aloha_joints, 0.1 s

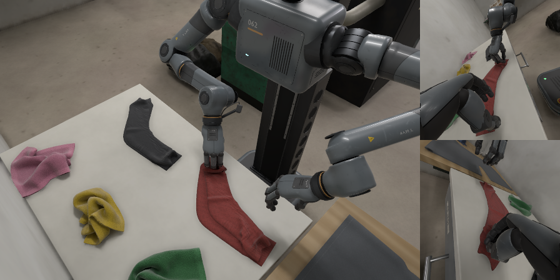R joints 23 42 -69 132 11 -67 44, 373 24 139, 0 1 -100, 72 69 0, 0, tips 16 48 119, 24 55 123, 6 54 122, -13 55 121. L joints -34 95 23 129 117 -50 -50, 398 307 243, 0 0 -100, -37 93 -1, 43, tips 16 -17 124, 26 -76 125, 6 -77 125, -15 -77 121. Torso joints 638. Base. Camera 840 459 953, -47 -48 -74, -71 71 0
[-0.598, 1.651, 0.396, 2.255, 2.042, -0.875, -0.868, 0.45, 0.016, -0.017, 0.124, 0.026, -0.076, 0.125, 0.006, -0.077, 0.125, -0.015, -0.077, 0.121, 0.408, 0.741, -1.213, 2.299, 0.198, -1.167, 0.760, 0.00, 0.016, 0.048, 0.119, 0.024, 0.055, 0.123, 0.006, 0.054, 0.122, -0.013, 0.055, 0.121, 0.638, 0.000, 0.000, 0.000]

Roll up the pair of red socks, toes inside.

[-0.595, 1.653, 0.393, 2.253, 2.044, -0.874, -0.869, 0.45, 0.016, -0.017, 0.124, 0.026, -0.076, 0.125, 0.006, -0.077, 0.125, -0.015, -0.077, 0.121, 0.411, 0.736, -1.214, 2.291, 0.202, -1.167, 0.759, 0.00, 0.022, 0.074, 0.104, 0.023, 0.037, 0.114, 0.006, 0.048, 0.120, -0.013, 0.053, 0.121, 0.638, 0.000, 0.000, 0.000]
